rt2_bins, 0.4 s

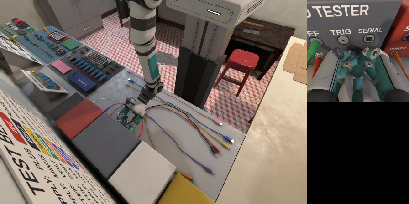R 613 44 44, 90 3 -43, -32 -60 -73, 14, tips 0 -18 146, 17 -6 146, 4 5 146, 12 -17 93, -6 -2 147. Base. Camera 717 393 669, -40 -44 -80, -72 70 -3

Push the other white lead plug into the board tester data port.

0 108 125 137 127 142 133 237 128 126 129 128 128 128 128 128 128 128 128 128 128 128 128 128 128 128
